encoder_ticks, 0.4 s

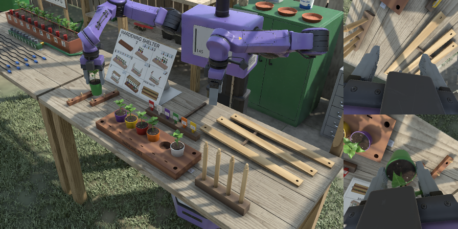R joints 132 69 47 100 -45 -102 30, 491 -397 211, 0 0 -100, 44 -90 0, 57. L joints 129 48 68 107 -28 -110 15, 462 185 314, 1 0 -100, -97 -26 -1, 78. Torso joints 812. Base. Camera 1463 633 1008, -68 -44 -58, -54 84 -1
3548,2834,2580,3183,1531,889,2390,57,3514,2591,2827,3264,1727,795,2220,78,812,0,0,2048

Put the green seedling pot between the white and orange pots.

3527,2632,2648,3202,1628,928,2488,54,3533,2612,2817,3264,1747,768,2214,78,812,0,0,2048
